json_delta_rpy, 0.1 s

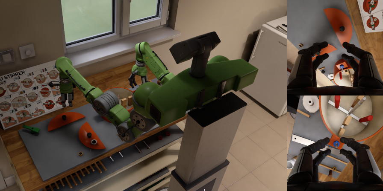R 550 -83 172, -7 14 -99, 88 47 0, 25, tips 18 -20 147, 18 21 147, -18 21 147, -18 -20 147. L 601 349 202, 0 0 -100, 87 -50 0, 37, tips 18 27 147, 18 -26 147, -18 -26 147, -18 27 146. Base. Camera -630 787 1367, 60 -47 -65, -57 -82 7

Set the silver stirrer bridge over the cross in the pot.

{"right": {"position": {"x": -2.7, "y": -16.1, "z": 0.4}, "rotation": {"roll": -1.9, "pitch": -0.9, "yaw": -5.2}, "grip": 0.01, "thumb": {"thumb_x": 0.0, "thumb_y": 11.4, "thumb_z": -4.0}, "index": {"index_x": 0.0, "index_y": -15.2, "index_z": -6.0}, "middle": {"middle_x": 0.0, "middle_y": -16.2, "middle_z": -6.0}, "ring": {"ring_x": 0.0, "ring_y": 15.2, "ring_z": -6.0}}}
